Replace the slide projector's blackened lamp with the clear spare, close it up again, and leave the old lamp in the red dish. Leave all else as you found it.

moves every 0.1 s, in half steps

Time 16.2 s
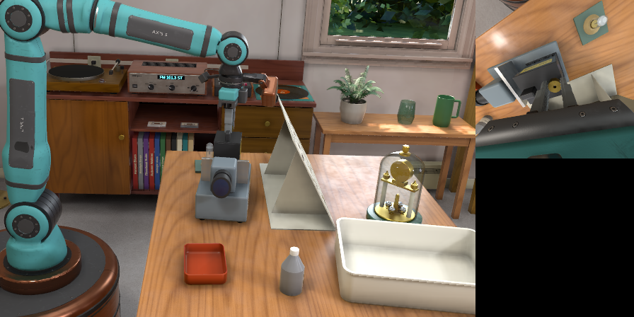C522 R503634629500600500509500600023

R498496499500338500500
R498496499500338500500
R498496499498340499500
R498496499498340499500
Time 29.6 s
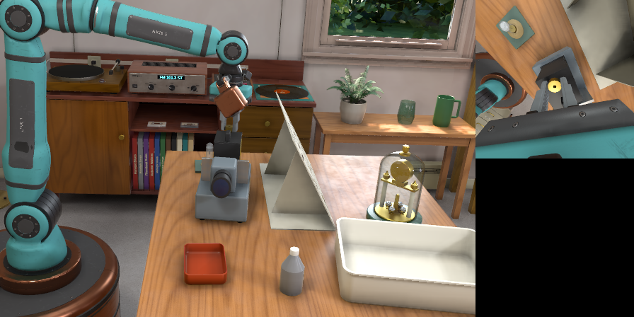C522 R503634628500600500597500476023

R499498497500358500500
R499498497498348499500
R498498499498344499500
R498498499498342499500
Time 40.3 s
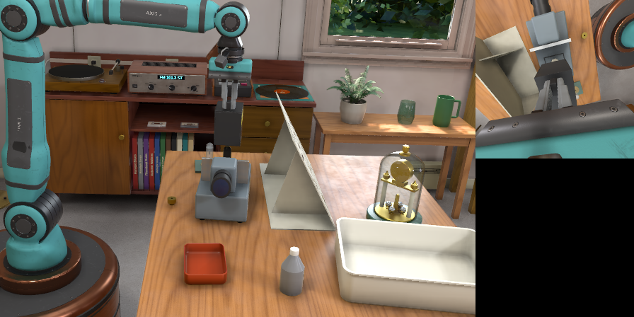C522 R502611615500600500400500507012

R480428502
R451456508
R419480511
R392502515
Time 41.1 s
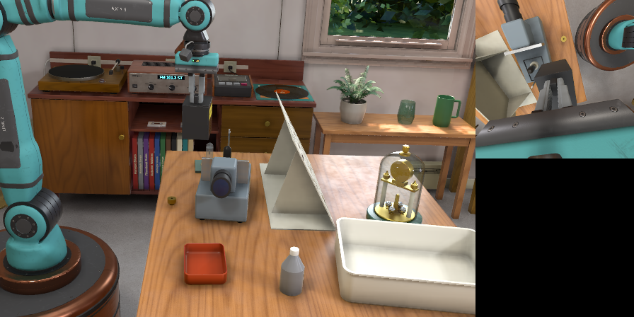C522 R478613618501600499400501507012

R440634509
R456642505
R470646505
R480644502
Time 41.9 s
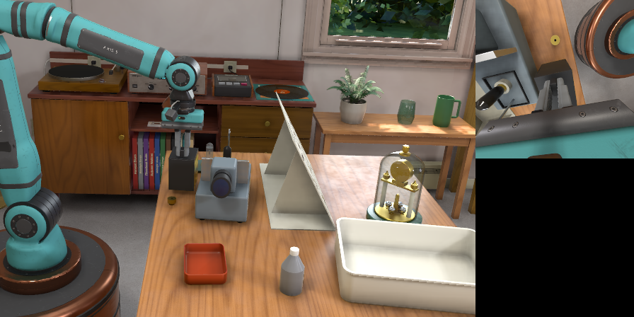C522 R471652620500600499400500506012

R497536501
R498520499
hold
hold
hold
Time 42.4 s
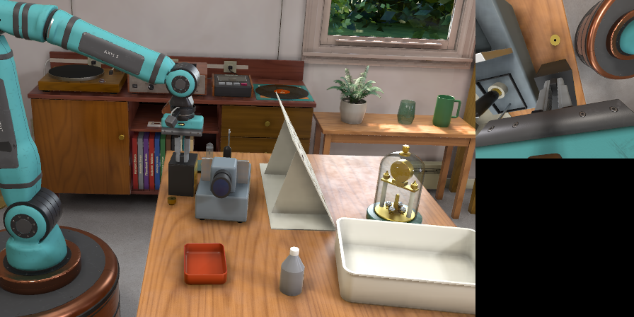C522 R471655620500600499400500506012

R498502499500500500515
hold
hold
hold
R497490501
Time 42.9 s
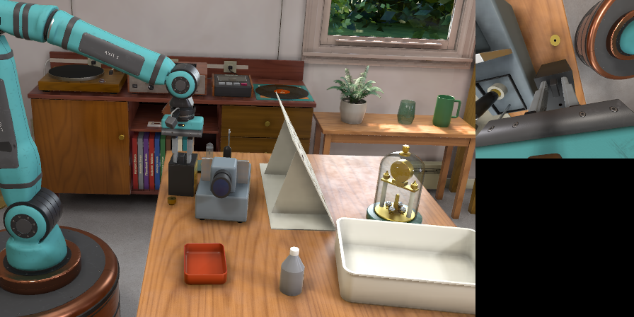C522 R470656619500600500400500506027

R497478501
R504456502
R513432499
R540416497500500500510
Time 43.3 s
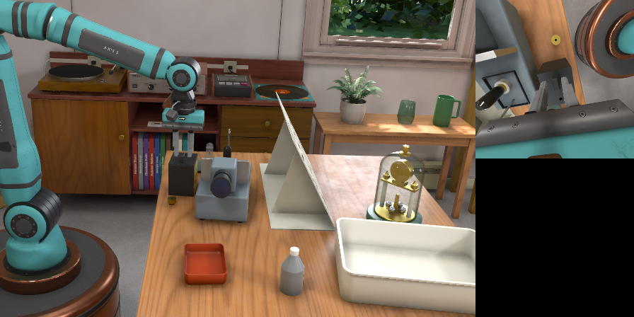C522 R471650619500600500400500506027

R575414492500498500500
R609422489
R634436487500496500500
R635454488500496500500
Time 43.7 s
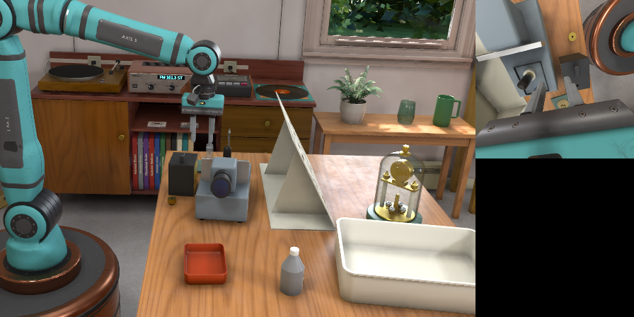C522 R487638618500600500400500505037

R624472489
R594492492500496500500
R559508494
R529516497
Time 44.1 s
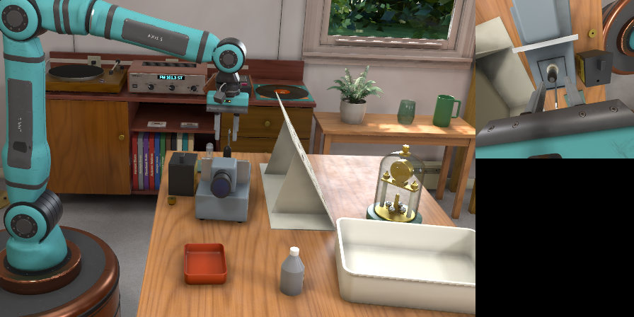C522 R501637617499600500400499503037

hold
hold
hold
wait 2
R498510499
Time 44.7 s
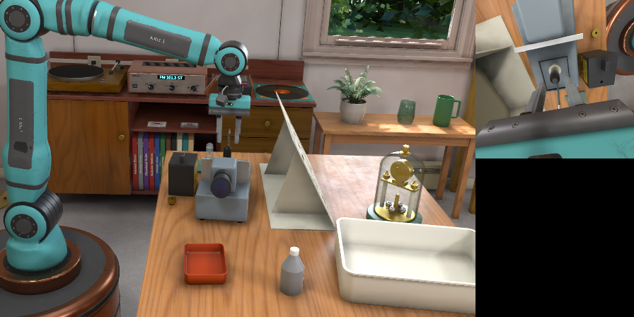C522 R502638617500600500400500503037

R498522499
R498536499
R498546499
R498544499
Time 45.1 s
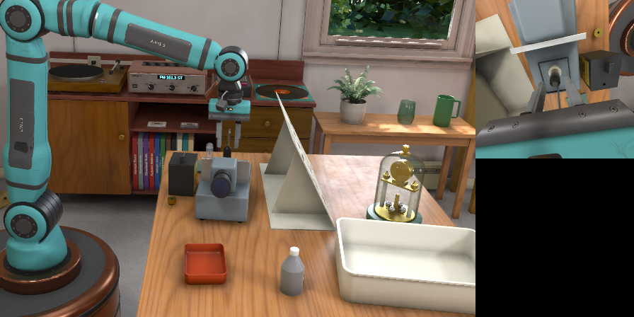C522 R502643617500600500400500503037

R498538499
hold
R497512501
hold
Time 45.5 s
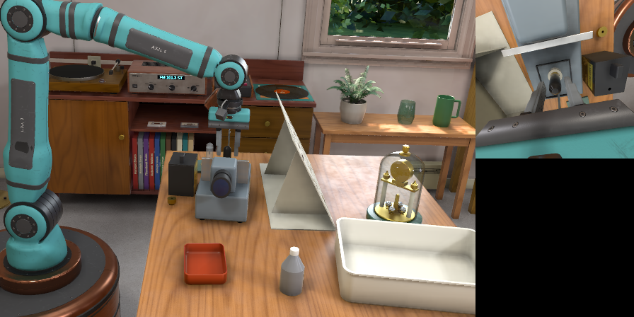C522 R502648616500600500400500503037

R497498501501500498477
R498498499
hold
hold
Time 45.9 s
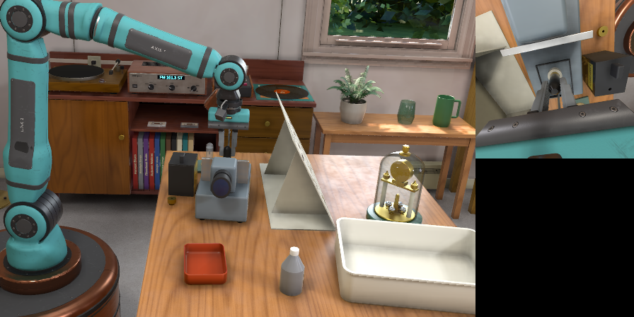C522 R502648617500600500400500503021

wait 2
R498496499500520500500
R498494499500542500500
R498492499500576500500
R498490499500602500500
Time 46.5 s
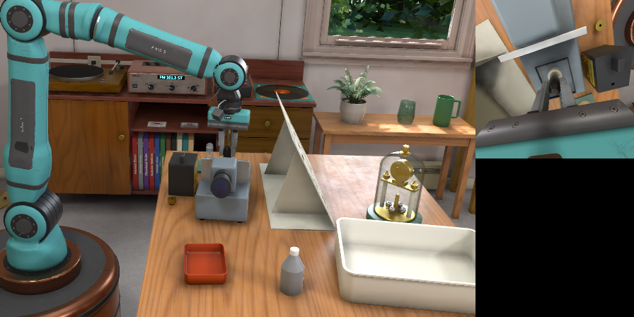C522 R502648617500600500402500518021

R498488499500622500500
R496488498500628500500
R496488498498614499500
R496490498499592497500
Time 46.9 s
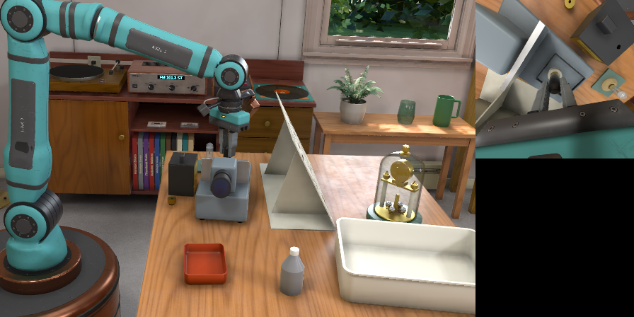C522 R502648617499600500431499572021

R496490498498560499500
hold
R498492499500514500500
hold
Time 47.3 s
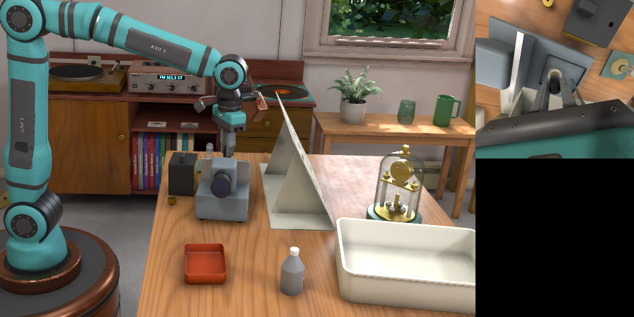C522 R502647617500600500451500587021

hold
hold
R498492499500524500500
R498492499500548500500
R498490499500586500500
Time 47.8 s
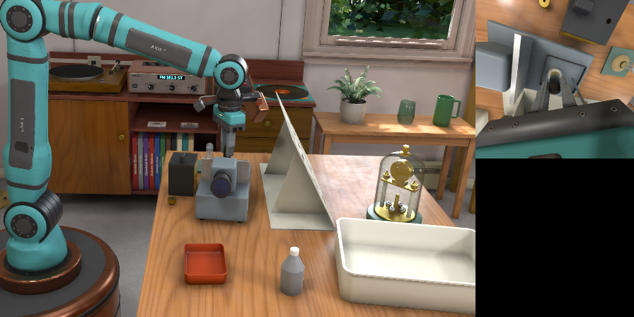C522 R502647617500600500459500591021

R496490498498614499500
R496490498498634499500
R496490498498644499500
R496490498500648500500
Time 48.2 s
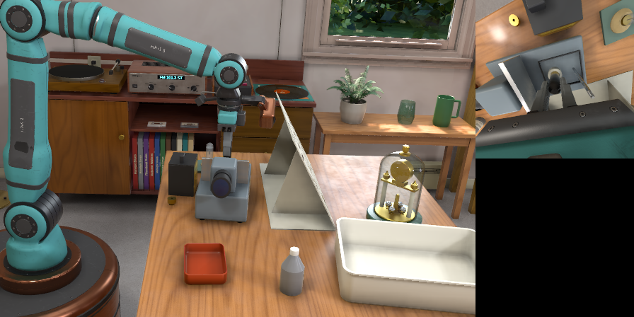C522 R502647617500600500519500598021

R498490499500650500500
R498490499500650500500
R497490501497650501500
R497490501497650501500
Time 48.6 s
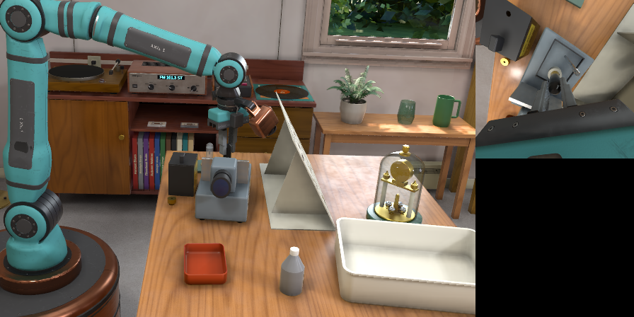C522 R502646617500600501577499564021

R497490501499650502500
R498490499500650500500
R496490498500650500500
R498490499500650500500
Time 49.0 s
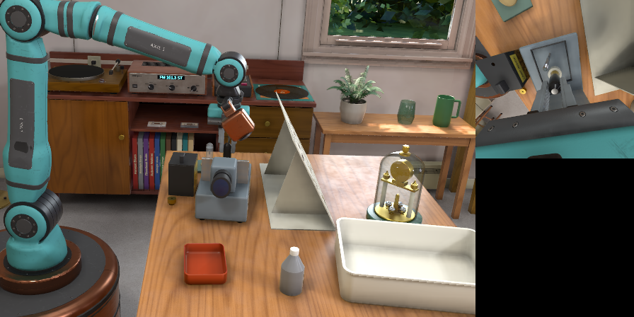C522 R502646617501600500598500483021

R498490499500650500500
R498492499500650500500
R498492499502646501500
R498494499502628501500
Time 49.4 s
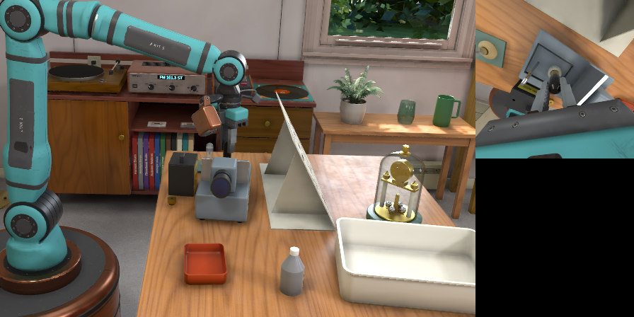C522 R502645617501600500558499419021

R498494499502602501500
R497494501500566500500
R497496501500536500500
R497498501
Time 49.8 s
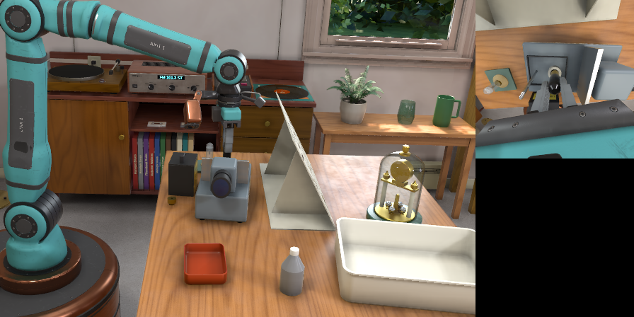C522 R502644617500600500517500401021

R498498499
hold
hold
R498484499
R496466498
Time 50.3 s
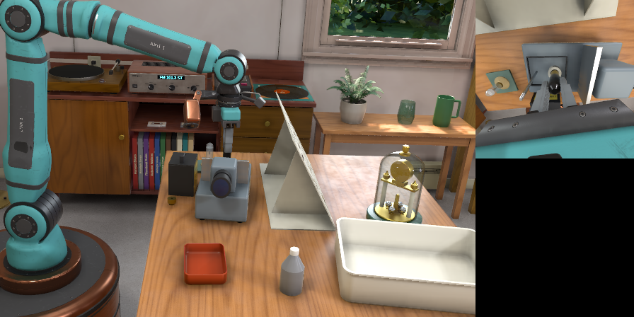C522 R502644617500600500515500401021

R495432491499496502500
R489404480499490502500
R479390452500478504500
R465394422500464506500
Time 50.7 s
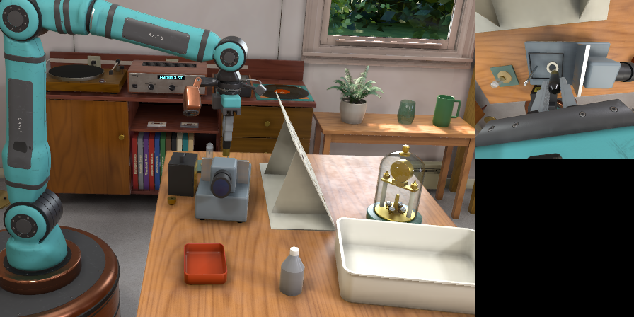C522 R501633614499600500519500402021

R453418391497450507500
R442444369496438509500
R437476356493432510500
R436498349493428510500
